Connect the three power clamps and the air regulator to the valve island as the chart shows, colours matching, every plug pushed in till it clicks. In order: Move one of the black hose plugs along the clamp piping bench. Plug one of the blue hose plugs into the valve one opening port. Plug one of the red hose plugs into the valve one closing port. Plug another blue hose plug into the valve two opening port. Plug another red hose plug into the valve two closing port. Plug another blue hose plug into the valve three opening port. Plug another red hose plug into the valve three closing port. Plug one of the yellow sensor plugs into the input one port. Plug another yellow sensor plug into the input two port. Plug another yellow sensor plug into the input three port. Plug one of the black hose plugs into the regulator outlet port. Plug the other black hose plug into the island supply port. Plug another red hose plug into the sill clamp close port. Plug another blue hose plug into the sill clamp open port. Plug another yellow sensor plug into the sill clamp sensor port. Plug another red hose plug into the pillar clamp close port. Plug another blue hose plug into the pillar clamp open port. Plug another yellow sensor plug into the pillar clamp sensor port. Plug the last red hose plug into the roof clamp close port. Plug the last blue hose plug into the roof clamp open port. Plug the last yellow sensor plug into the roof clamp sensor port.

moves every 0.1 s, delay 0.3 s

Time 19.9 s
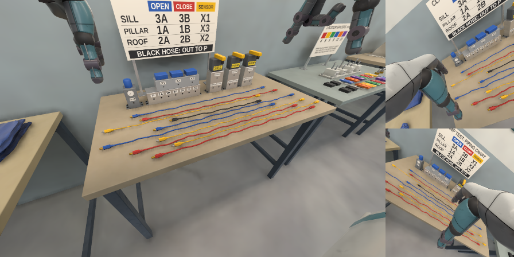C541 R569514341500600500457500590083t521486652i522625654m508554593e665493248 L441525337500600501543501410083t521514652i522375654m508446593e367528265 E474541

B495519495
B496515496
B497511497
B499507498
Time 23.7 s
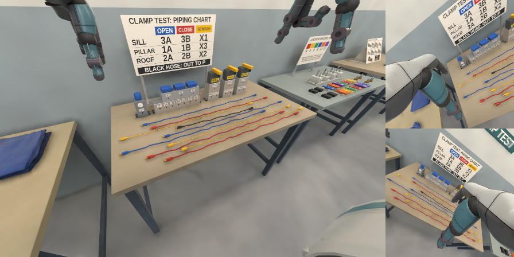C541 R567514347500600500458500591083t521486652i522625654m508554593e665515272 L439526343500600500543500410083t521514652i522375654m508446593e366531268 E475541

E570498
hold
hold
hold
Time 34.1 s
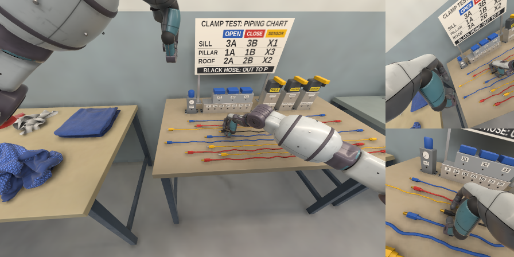C540 R546634399466594503499496600013t524535634i526581635m508554593e641587283 L484526357500600501507501400013t524466633i526419635m508445593e389532314 E496540

R500502500
R500503500
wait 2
Rt499501500i500499500
Rt499504501i500495501
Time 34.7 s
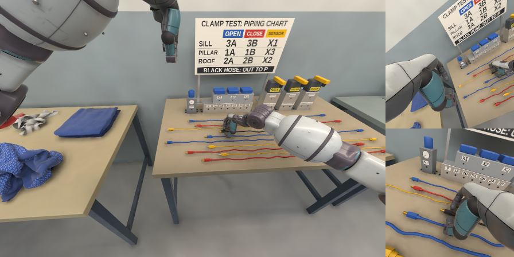C540 R546634399466594503499497600013t525535633i526581635m508554593e641588283 L484526357500600501507501400013t524466633i526419635m508445593e389532314 E496540

hold
Rt500504500i501495500
Rt500503500i501494500
Ri501494500
Rt499502500i500495500
Rt499504500i500494500
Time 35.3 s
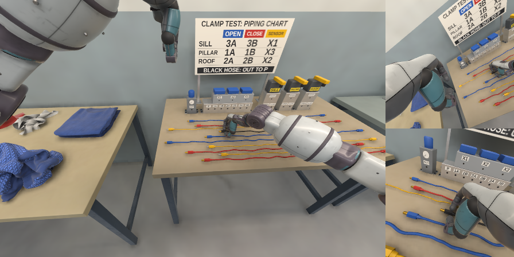C540 R546634399466594503499497600008t524537633i526577636m508554593e641588283 L484526357500600501507501400013t524466633i526419635m508445593e389532314 E496540

Rt500504500i501494500
Rt500501499i500499499
Rt500505498i501495497m500500498
Rm500500496
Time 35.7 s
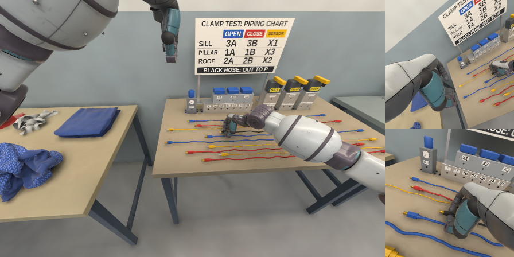C540 R546634399466594503499497600002t524539633i527571636m508554593e641588283 L484526357500600501507501400013t524466633i526419635m508445593e389532314 E496540

R501501500
R505495500m500500496
R511490501m500500497
R524488501t500505498i501495498m500500497
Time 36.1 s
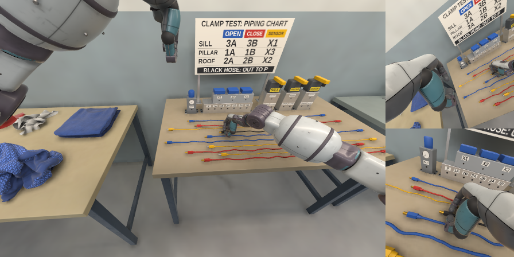C540 R546634399466594503499497600001t524540633i527569636m509554591e641588283 L484526357500600501507501400013t524466633i526419635m508445593e389532314 E496540

R538490501t500506498m500500497
R550494501i501494497m500500497
R556497501i501495497m500500496e522481478
R558500500t501505498i501496498m500500496
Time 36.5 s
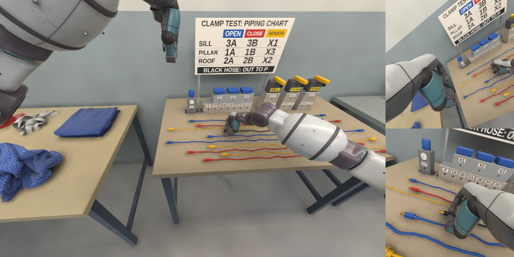C540 R551631398466594503499497600001t524540633i527568636m509554587e644585281 L484526357500600500507500400013t524466633i526419635m508445593e389531313 E496540

R559499501i501495498
R558499501m500501498
R558500501i501495497m500501498
R558500501t500507497i501494496
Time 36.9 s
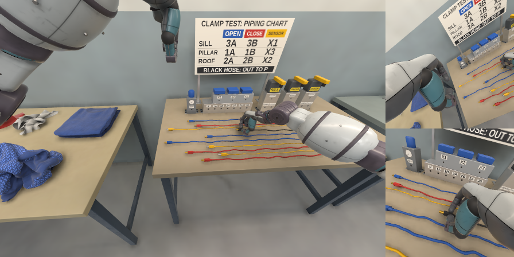C540 R573629399466594503499496600000t524541634i527568636m509555582e652578272 L484526357500600501507501400013t524466633i526419635m508445593e389532314 E496540

R558500501i501493496e511487484
R558501501500501500500t500508497m500500499e509488487
R557502501t501509496i502492495e507491489
R552504501
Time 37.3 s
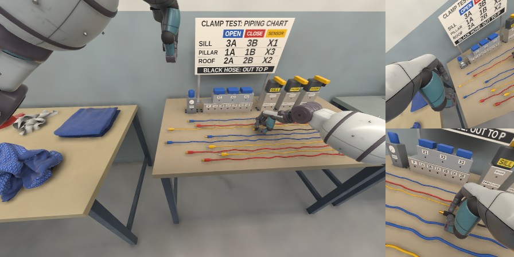C540 R597629399466594503498496600001t524541634i528568636m509556580e658573264 L484526357500600501507501400013t524466633i526419635m508445593e389531314 E496540

R545506501
R531509501
R519513500
R508509500
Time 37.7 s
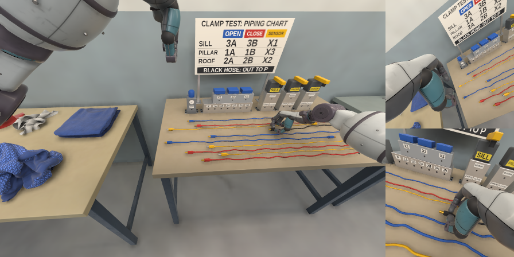C540 R620630400465594503499496600001t524541634i528568636m509556579e660570260 L484526357500600501507501400013t524466633i526419635m508445593e389532314 E496540

Rt500507498i500494497
R500503500t500507498i501493497
Rt500508497i501492496
R501501501t500509496i502491495
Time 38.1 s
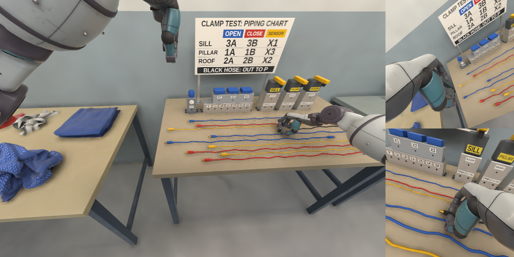C540 R629633400465594503499496600000t525541633i528568636m509555579e661571259 L484526357500600501507501400013t524466633i526419635m508445593e389532314 E496540

hold
hold
R499501500
R500500500
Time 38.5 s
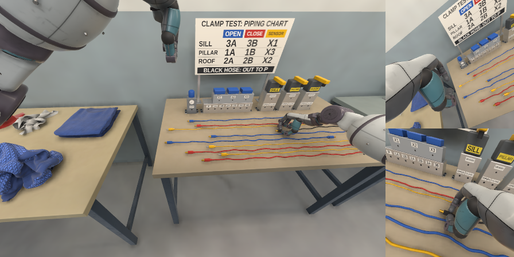C540 R630633400466594503499497600000t525541633i528569636m509555579e661571260 L484526357500600501507501400013t524466633i526419635m508445593e389532314 E496540

hold
hold
L500500500
hold
R499501500t500507497i501494496m500500501
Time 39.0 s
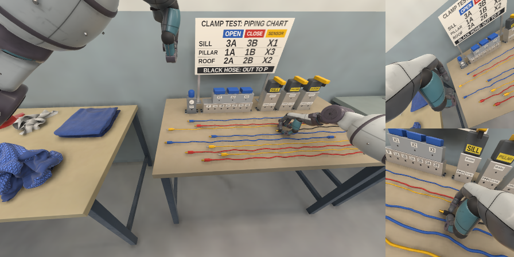C540 R630633400466594503499496600000t525541633i528569636m509555579e660571259 L484526357500600500507500400013t524466633i526419635m508445593e389531314 E496540

R499502500t499501499i499502498m500499506
R499503500t499495501i498511499m500498510
Rt499493502i498512500m500500508
R499502500t499492501i498511501m500501508
Rt499492501i499505500m500501505
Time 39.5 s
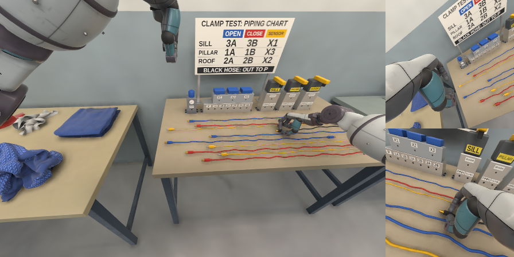C540 R630633400466594503499496600000t525541633i528569636m509555581e660571259 L484526357500600501507501400013t524466633i526419635m508445593e389531314 E496540

Rt499493501i500501500m500500504
Rt499494501
hold
hold
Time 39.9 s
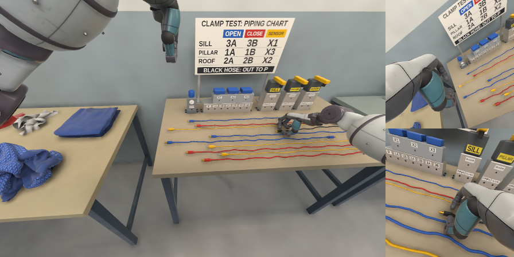C540 R629633400466594503499496600011t524537632i526582636m509555591e660571259 L484526357500600501507500400013t524466633i526419635m508445593e389532314 E496540

Rt500497502
hold
R497498500
R492492501t499498502
R481487503
R470483504500499500500t500502500
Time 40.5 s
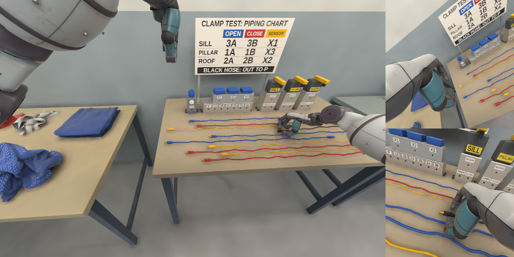C540 R629633400466594503499497600014t524533633i526582635m509555593e660571260 L484526357500600501507501400013t524466633i526419635m508445593e389532314 E496540

R458483505t501503499
R451483508500498500500
R447486509t500502499
R447488509500498500500e489504520
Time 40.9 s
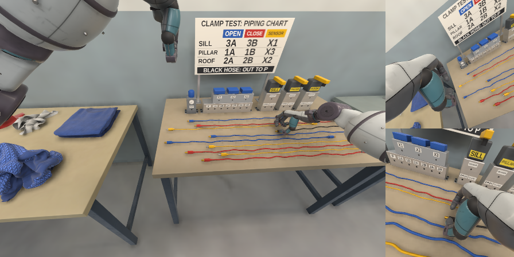C540 R622629401465594503499497600016t524532635i526582635m509555593e660570261 L484526357500600500507500400013t524466633i526419635m508445593e389531314 E496540

R446490509e487505523
R447491510500498500500e485507524
R446493510500498500500e483510525
R446492511500498500500e481509526
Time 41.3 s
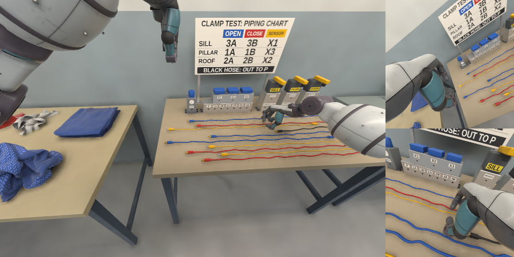C540 R601623404465594502497497600013t524535633i526582635m509555593e656572267 L484526357500600500507500400013t524466633i526419635m508445593e389531314 E496540

R445495511500498500500e479510527
R446495513e477510527
R446497513500498500500e474510529
R447497513500498500500e473509529
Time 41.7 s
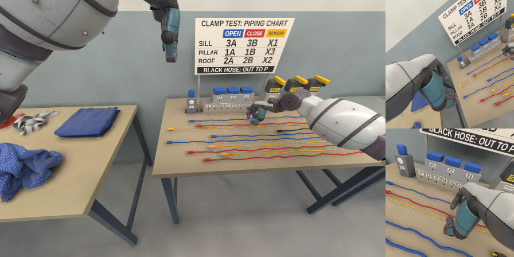C540 R579619408465594501494497600013t524535633i526582635m509555593e650576278 L484526357500600500507500400013t524466633i526419635m508445593e389531314 E496540

R447499513500498500500e471509528
R446500513501498500500e469509528
R446501513501498500500e467508528
R446504513e466508527
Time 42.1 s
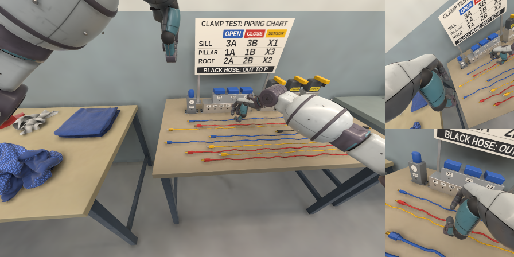C540 R557617413465594500491497600013t524535633i526582635m509555593e639579290 L484526357500600500507500400013t524466633i526419635m508445593e389531314 E496540

R447505514500499500500e464507527
R447508513500498500500e463508525
R450511511e465508521
R454512509501499500500
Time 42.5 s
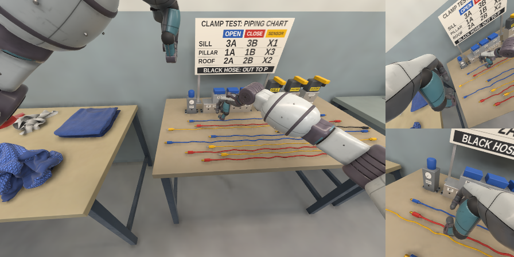C540 R535618419465594499489497599013t524535633i526582635m509555593e626583302 L484526357500600500507500400013t524466633i526419635m508445593e389532314 E496540

R463513507
R473513505
R485509502
R493504500
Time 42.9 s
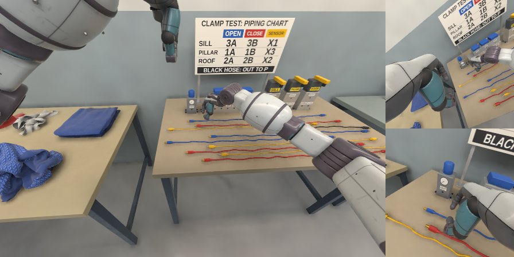C540 R514622424465594498487497599013t524535633i526582635m509555593e611586311 L484526357500600500507500400013t524466633i526419635m508445593e389531313 E496540

hold
R500500500
hold
hold
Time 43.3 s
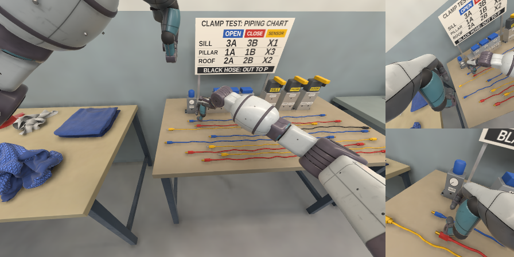C540 R506626425465594498487497599013t524535633i526582635m509555593e605588313 L484526357500600500507500400013t524466633i526419635m508445593e389531313 E496540

R499500500
R492501499500501500500
R483503497500502500500
R478509496500503499500
R479514496500504499500
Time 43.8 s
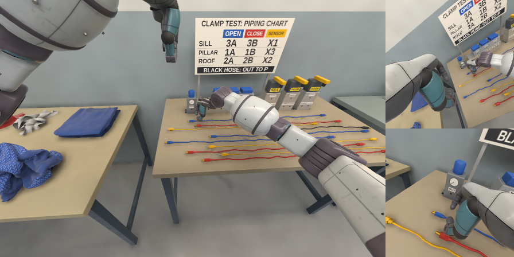C540 R506626425465594499487497599013t524535633i526582635m509555593e605588313 L484526357500600500507500400013t524466633i526419635m508445593e389532314 E496540

R487517498e491507501
R495516499e497505499
R504510500501501500500e502502498
R507504500
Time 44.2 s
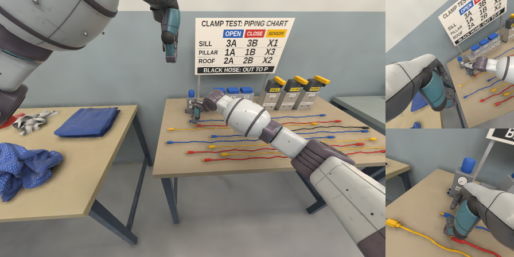C540 R498630424466594500491497600013t524535633i526582635m509555593e600591315 L484526357500600500507500400013t524466633i526419635m508445593e389531314 E496540

R505501500
R502503500
R500504500
hold
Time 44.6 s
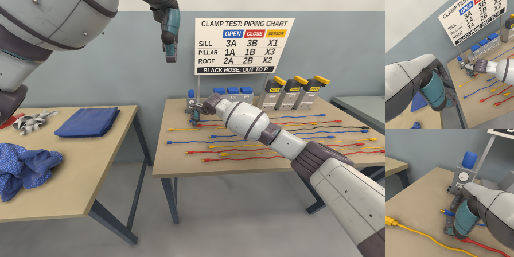C540 R499633424466594501492496600013t524535633i526582635m509555593e600592314 L484526357500600501507501400013t524466633i526419635m508445593e389532314 E496540

hold
hold
hold
Ri500498500
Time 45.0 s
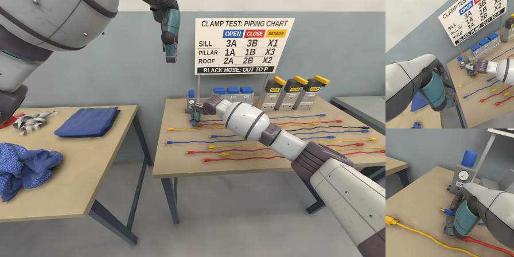C540 R499634424466594501492496600013t524535633i526582635m509555593e600593314 L484526357500600501507500400013t524466633i526419635m508445593e389532314 E496540

Rt500503500i501495500
Rt500504500i501495500
Ri501495500
Ri500495500
Rt499502500i500495500
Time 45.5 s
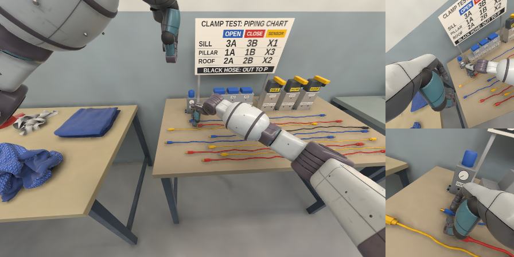C540 R499634424466594501492496600010t524536633i526579636m509555593e600593314 L484526357500600501507501400013t524466633i526419635m508445593e389532314 E496540

Rt499502500i500495500
Rt500503500i501495500
Rt500499500i500499500
Rt500502499i500497498m500500499
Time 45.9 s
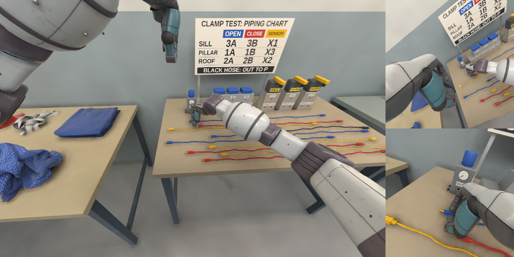C540 R499634424466594501492496600003t525540633i527573636m509555593e600593314 L484526357500600501507500400013t524466633i526419635m508445593e389532314 E496540

R500500500m500500496
R500493498t500505499i501496498
R502485495499502500500t500504499m500500496
R505478491498508501500t500504499m500500497
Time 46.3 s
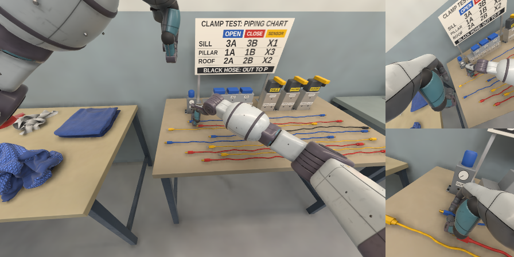C540 R499634424466594501492496600002t524540633i527571636m509555592e600593314 L484526357500600501507500400013t524466633i526419635m508445593e389532314 E496540

R508477487497514501500t500504498i500496498m500500496
R512480486497518501500t500505498m500500496
R514484486497519501500i501495498m500500496
R515489486496519500500t500506498i501494498m500500496e507498498
